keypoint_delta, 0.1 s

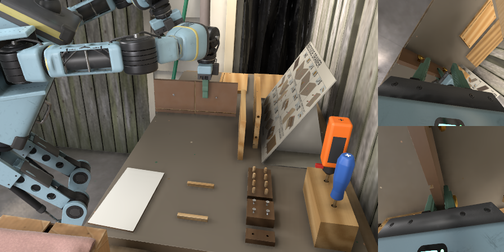R 61 442 1107, 1 100 1, 16 -1 99, 15. L -47 291 1210, 35 93 13, 89 -37 26, 52. Base. Camera 551, 0 46 89, 100 0 0

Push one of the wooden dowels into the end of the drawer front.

R500500500502500515498500486 L492505494525482485526495520
